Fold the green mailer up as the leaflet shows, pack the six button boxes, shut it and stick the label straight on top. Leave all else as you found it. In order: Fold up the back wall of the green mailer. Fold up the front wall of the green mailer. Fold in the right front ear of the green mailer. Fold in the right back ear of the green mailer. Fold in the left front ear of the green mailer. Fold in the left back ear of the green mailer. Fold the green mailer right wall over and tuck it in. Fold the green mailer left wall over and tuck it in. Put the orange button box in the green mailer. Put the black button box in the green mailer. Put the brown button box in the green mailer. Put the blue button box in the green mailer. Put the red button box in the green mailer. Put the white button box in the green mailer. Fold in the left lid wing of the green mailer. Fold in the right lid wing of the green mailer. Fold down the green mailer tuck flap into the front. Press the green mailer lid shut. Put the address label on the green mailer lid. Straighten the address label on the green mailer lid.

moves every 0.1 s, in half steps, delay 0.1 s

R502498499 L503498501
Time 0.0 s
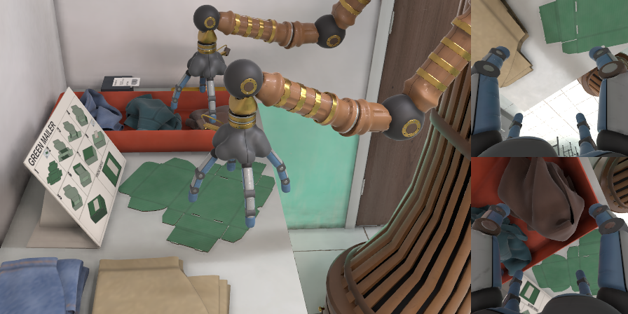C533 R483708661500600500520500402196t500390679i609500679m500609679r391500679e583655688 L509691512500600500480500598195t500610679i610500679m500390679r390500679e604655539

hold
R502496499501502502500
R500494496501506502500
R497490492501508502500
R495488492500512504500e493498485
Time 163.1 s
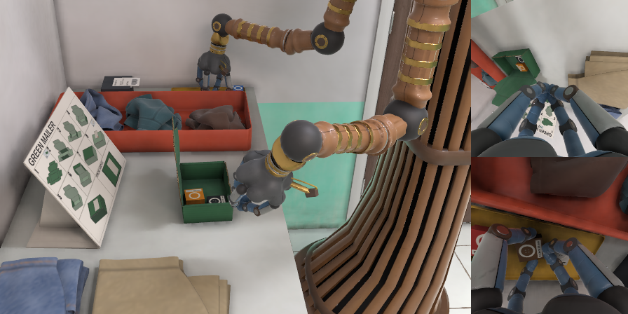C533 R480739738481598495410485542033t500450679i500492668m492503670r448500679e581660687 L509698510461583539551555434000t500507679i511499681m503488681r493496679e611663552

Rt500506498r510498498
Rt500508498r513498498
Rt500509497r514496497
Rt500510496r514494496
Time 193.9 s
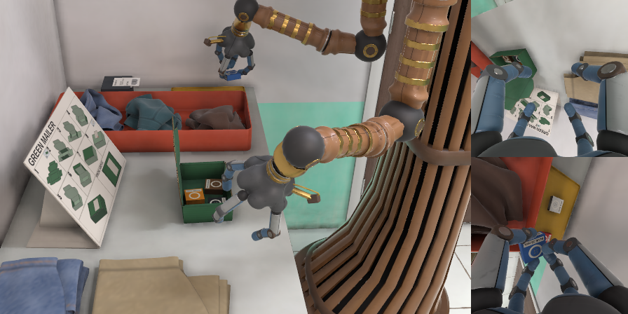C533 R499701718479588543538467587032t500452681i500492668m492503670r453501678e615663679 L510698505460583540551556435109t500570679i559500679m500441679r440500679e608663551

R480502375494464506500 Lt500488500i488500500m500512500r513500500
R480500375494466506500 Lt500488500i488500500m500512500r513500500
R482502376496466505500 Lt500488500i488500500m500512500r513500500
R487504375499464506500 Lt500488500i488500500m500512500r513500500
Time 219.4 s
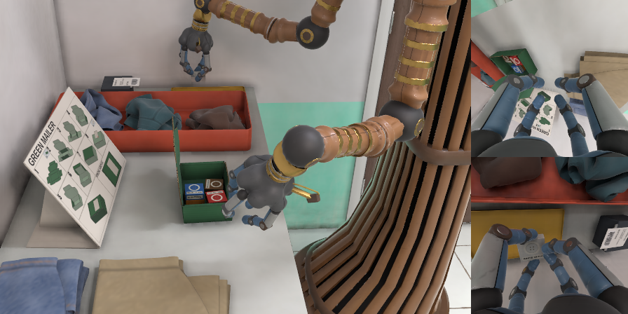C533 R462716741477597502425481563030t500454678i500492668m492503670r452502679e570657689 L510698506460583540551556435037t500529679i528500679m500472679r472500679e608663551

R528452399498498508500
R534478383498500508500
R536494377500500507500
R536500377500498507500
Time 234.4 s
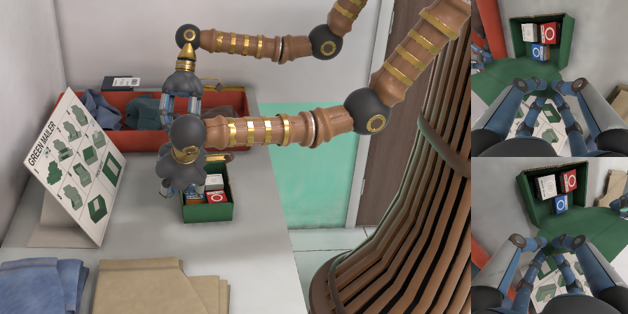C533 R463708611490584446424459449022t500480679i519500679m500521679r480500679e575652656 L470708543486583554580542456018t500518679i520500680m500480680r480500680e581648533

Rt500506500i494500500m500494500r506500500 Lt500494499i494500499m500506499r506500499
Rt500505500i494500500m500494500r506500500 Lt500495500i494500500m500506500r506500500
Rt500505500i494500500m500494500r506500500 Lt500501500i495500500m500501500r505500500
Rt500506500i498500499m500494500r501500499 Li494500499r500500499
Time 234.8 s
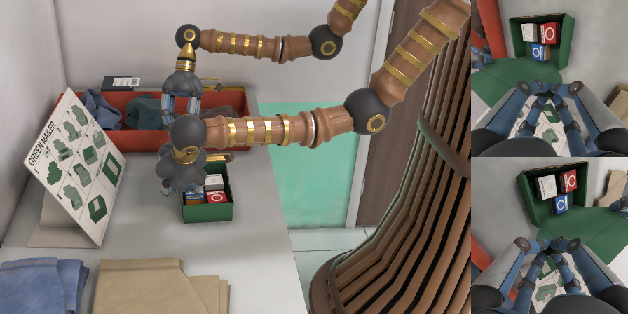C533 R463708611490584446424459449010t500486679i514500680m500515680r485500680e575652656 L470708543486583554580542456008t500513680i514500680m500485680r485500680e581648533

Rt500503499i494500497m500495498r506500497 Lt500495497i495500496m500507496r506500496
Rt500507495i487500492m500488493r514500492 Lt500489495i488499492m500514492r513500492
Rt500511492i480500488m501482488r521499488 Lt500485493i482499488m501521488r520500488
Rt500513491i478500486m501480486r522499486 Lt500487493i481500488m501521488r520501488
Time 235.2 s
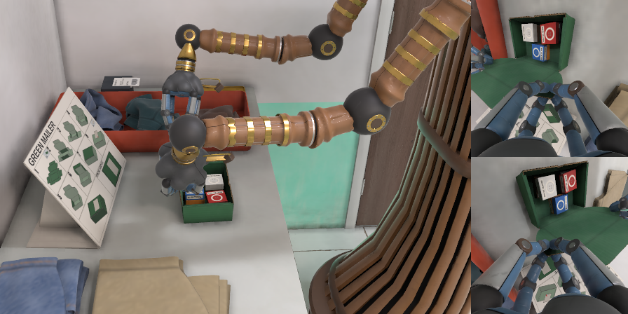C533 R463708611490584446424459449006t500488679i513500680m499513680r486501680e575652656 L470708544486583554580542456006t500512678i512500679m499487679r486499679e581648533

Ri479501487m501482487r520499487 Lm501520488
R506496501499502503500t500512493m501482489r520499488 L510496501498486504500
R510496501499508510500i480501488m501482489 L522496505495464510500
R517496501500520512500r519498488 L529496508495450510500
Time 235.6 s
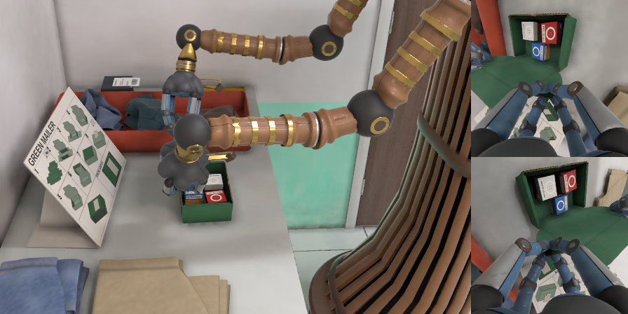C533 R463708611488584446424458451004t500489678i511500679m499512678r488501679e575653656 L471708544480583552582543462004t500511678i511500678m499488679r488499678e584649533

R523494499500538504500 L528494510498446501500
R525496494500550493500 L524496511503446493500t500488493i483499489
R522500490499554487500 L519500511505446490500
R520500487495556484500 L516502514510444486500
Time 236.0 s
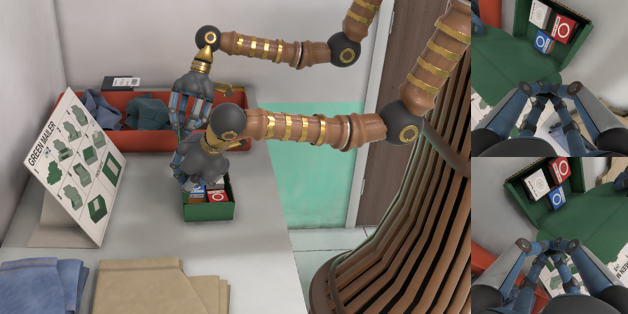C533 R467707610473584453412458476004t500489678i511499679m500512678r488501679e588658655 L476707545463584539591541498003t500511678i512501678m500488679r487499678e603658538

R520500487489554483500 L516500518513446487500
R524500485486552485500i480502488r519496488 L518498521517448489500
R522498483482550487500 L518498521521448491500
R525500479477550491500 L520500523524450497500
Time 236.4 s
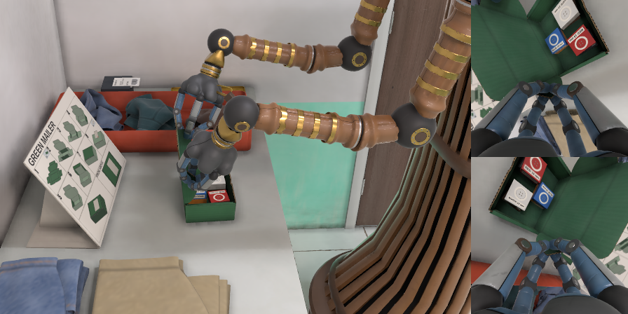C533 R471708608466585459406468512004t500489678i511499679m500512678r488501679e597660654 L478708548457585531588532535003t500511678i512501678m500488678r488498678e612660539

R525502479475550495500 L519502526524452501500i483498490r518503489
R526506478474546500500 L519506526524454508500
R526508478475542509500 L522510526524458515500
R532514479476534518500i479504487m502483489r519494489 L528514525521466522500t500487492i482497489m501518489r518505489
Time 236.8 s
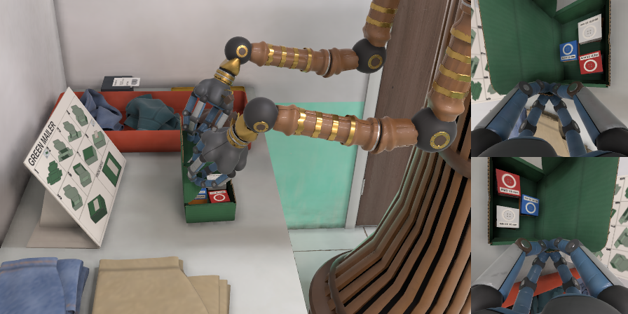C533 R475708605452578460419478555005t500488679i512498680m499512678r487502679e609662655 L482708553443578527565522573003t500512679i512501679m500488678r488498678e624662539

R539520482477522524500 L532520524514476529500
R541528486482512531500 L536528522510486534500
R543536489487506535500t500513492i479502487m501481489r521497488 L538534518505496537500i482495489r519507489
R541542490492500536500 L539542516499500536500i481498488m501520488r519503489
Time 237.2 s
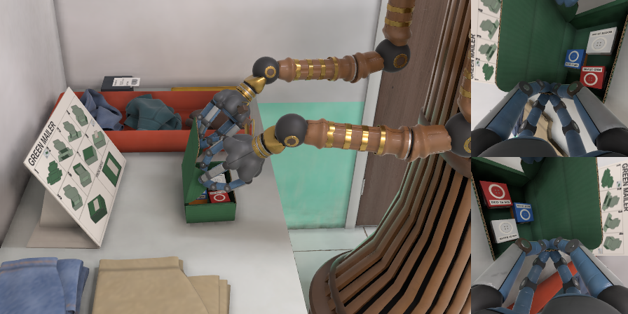C533 R482712603431561461435473571006t500487679i512498680m499513678r487503679e628663659 L488712556424561521545527585004t500512679i512502679m499488679r487497678e643663535

R537546491495496537500 L536546515495502537500e550494475
R531544492498494530500 L529542512493504530500e532494475
R522534493500494519500 L518534510496506519500e513496482
R513526494501496513500 L510524508496506512500
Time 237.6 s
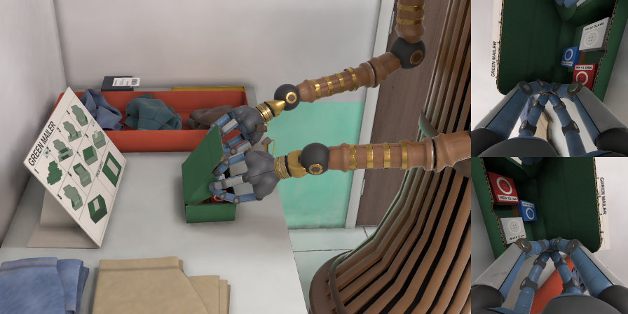C533 R488719604418541460444459572006t500488679i511498679m499513679r488504679e640662663 L494719557411541518536541584005t500512679i512502678m499487679r488496678e656662531

R512524492501494513500 L510522508495506510500
R511524491503494512500 L510522508495506510500
R507520493504494509500 L507520507495506510500
R506512494 L504512507
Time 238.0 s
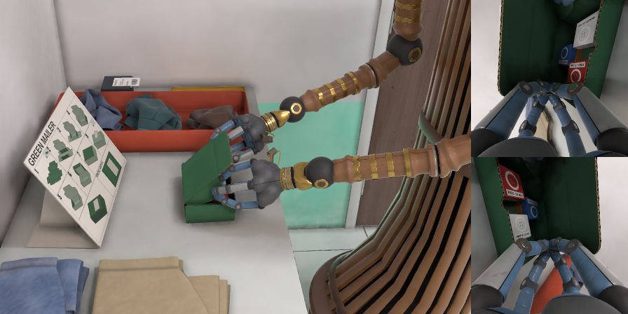C533 R490723604414533460449452571006t500488679i511498679m499513679r488504679e640661669 L496723557407533518533547582005t500512679i511502678m499487679r488496678e657661529

hold
hold
Lt500491495i488498493m500513492r512502493
Lt500498499i497500499m500503499r503501499
L501502509499502498500t500501500i501500500m500499500r499500500
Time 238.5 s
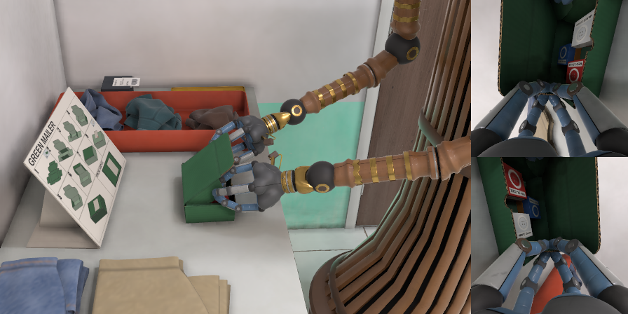C533 R490724604414532460449451571006t500488679i511498679m499513679r489504679e639661671 L496724557407532518532549581005t500512679i512502678m499487679r488496678e656661527

Lt500502500i501500500m500499500r498500500
Lt500502499i502500499m500499499r498500499
R503502493 Lt500502499i502500499m501499499r498500499
Lt500506500i507500500m501494499r494501500
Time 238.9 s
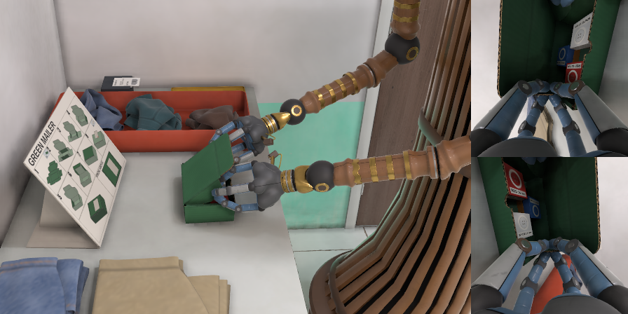C533 R490724604414532460449451570006t500488679i511498679m499513679r489504679e639661671 L496724558407532518533549581010t500514679i513502679m499484680r485496679e656661528

R503502493 Lt500510500i510499500m502490499r490503500
Li509499501m502489500r489504501
Lm503491500r490505501
Li504499501m501497500r492506501
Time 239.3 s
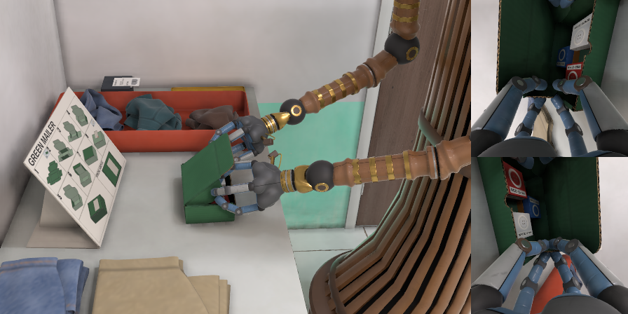C533 R490724604414532459448451570006t500488679i511498679m500513679r489504679e638661671 L496724558407532519533549581030t500524678i522501678m500474678r478496678e656661527

L503500501m500502501r492506502
Li503498501r493507502
Lm499503500r494508502
Lr494508503
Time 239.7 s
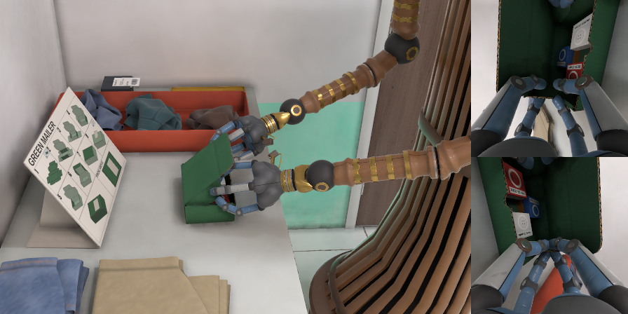C533 R490724604414532459448451570006t500488679i511498679m500513679r489504679e638661671 L496724558407532519533549580030t500525678i524501679m500475679r475497677e656661527

Li503498501r494509503
hold
L503502501r494509503
L504500500i503497501r494510503
L513494499
L537490502
L559486507r497508501
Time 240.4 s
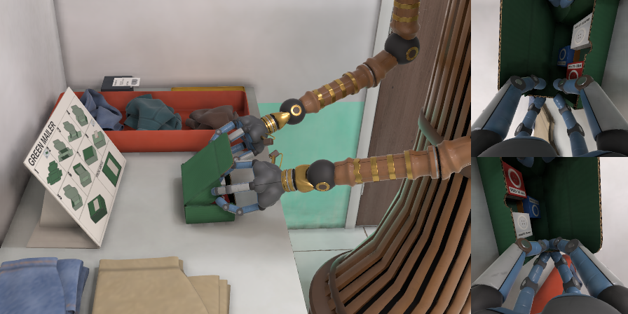C533 R490724604414532459448451570005t500488679i511498679m500513679r489504679e638661671 L497723557407532519533549580030t500525678i524501679m500475679r473500680e658661527

Rr519496488 L573482510r499505500
L572480494497500499500i501500500r502499499
L553480449488502496500i499501499r504494498
Ri480503487 L529480412477502491500i498502499r505493498
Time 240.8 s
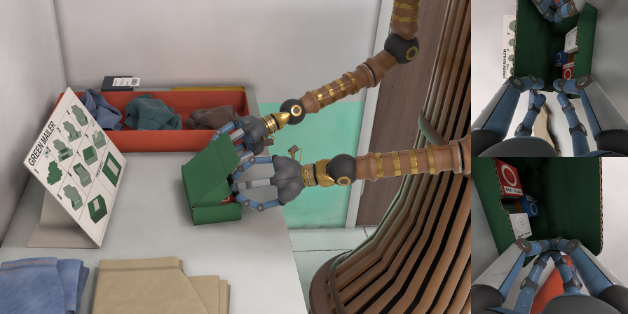C533 R490724604415532459448451570005t500488678i511498679m501512679r489504679e638661672 L512720558408534518534550580030t500525678i527498680m500475679r471507680e672657528

R502502496500500500500 L500480403465504487500
L479480411457506480500r502498500
L466480424455508474500r501499500
R501502502 L458478434456508471500
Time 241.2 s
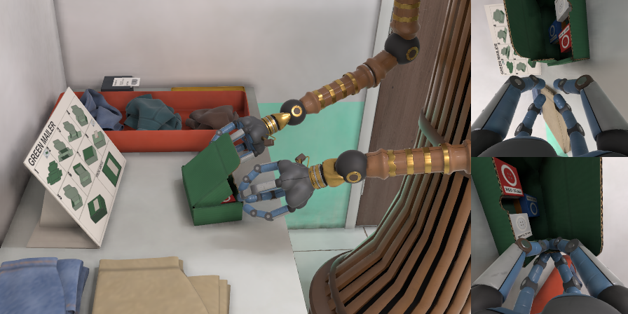C533 R490724603414532459448451570004t500488678i511498679m501512679r489504679e638661672 L513716538412547512543563565030t500525678i525500679m500475679r475500679e675656523

L452476440457510470500
L449476442461512468500
L448476448465514463500
L445474452470514460500
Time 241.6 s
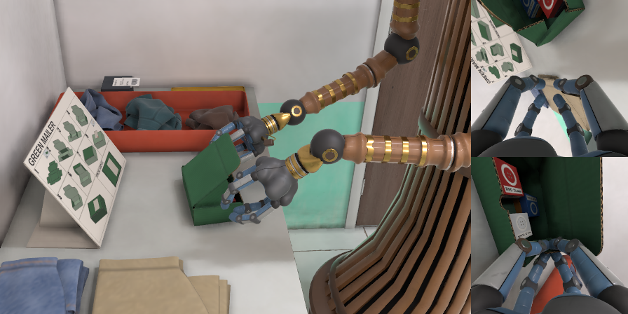C533 R490724603415532459448451570004t500488678i511498679m501512678r489504679e638661672 L504712524426567501562568538030t500525678i525500679m500475679r475500679e660660525

L447476462477512460500
L453478471483510463500
L458478475489510464500
L458476479493510464500
